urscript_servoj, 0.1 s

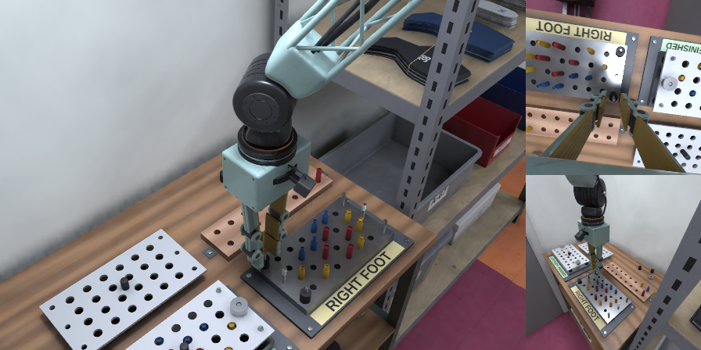R joints -42 55 88 0 37 31, 681 593 922, 0 0 -100, -20 98 0, 30. Torso joints 238. Base. Camera 153 950 1688, 61 -41 -68, -54 -84 1
servoj([-0.7383, 0.9549, 1.5295, 0.0009, 0.6532, 0.5342])
rq_move(212)
set_torso([0.238])
set_base([0.000, 0.000, 0.0000])

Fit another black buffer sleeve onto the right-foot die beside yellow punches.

servoj([-0.7159, 0.9541, 1.4875, 0.0017, 0.6994, 0.5114])
